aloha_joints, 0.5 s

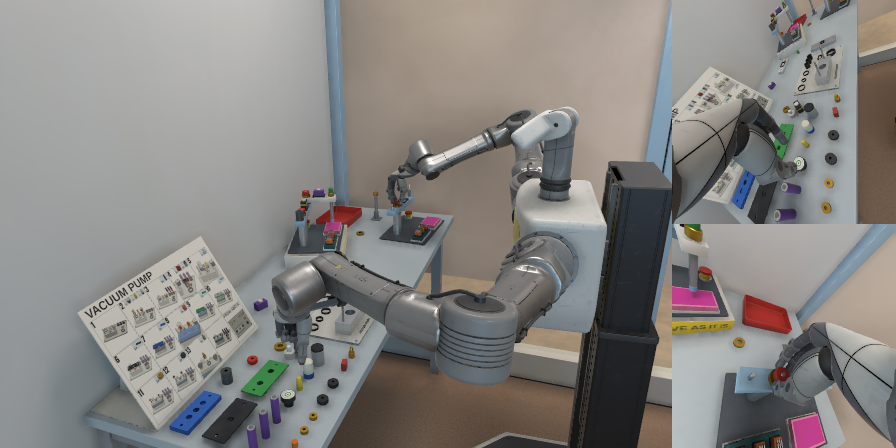R joints 82 108 -100 114 58 -51 79, 552 -632 922, 3 0 -100, 78 -63 2, 18, tips 16 34 134, 25 68 135, 6 69 135, -11 43 69. L joints 55 97 -51 120 112 -50 -20, 545 376 932, 0 0 -100, -59 81 0, 18, tips 15 -27 134, 17 -75 135, 7 -47 80, -11 -44 71. Torso joints 598. Base. Camera 145 1240 1583, 31 -88 -36, -95 -31 -5
[0.958, 1.692, -0.894, 2.098, 1.958, -0.879, -0.353, 0.17, 0.015, -0.027, 0.134, 0.017, -0.075, 0.135, 0.007, -0.047, 0.080, -0.011, -0.044, 0.071, 1.437, 1.883, -1.752, 1.988, 1.021, -0.897, 1.388, 0.17, 0.016, 0.034, 0.134, 0.025, 0.068, 0.135, 0.006, 0.069, 0.135, -0.011, 0.043, 0.069, 0.598, 0.000, 0.000, 0.000]

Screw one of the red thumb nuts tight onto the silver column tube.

[0.960, 1.695, -0.893, 2.100, 1.960, -0.880, -0.352, 0.18, 0.015, -0.027, 0.134, 0.017, -0.075, 0.136, 0.007, -0.047, 0.080, -0.011, -0.044, 0.071, 1.537, 1.767, -1.809, 1.969, 1.053, -1.289, 1.883, 0.01, 0.020, 0.068, 0.119, 0.023, 0.052, 0.130, 0.006, 0.051, 0.127, -0.011, 0.045, 0.063, 0.597, 0.000, 0.000, 0.001]
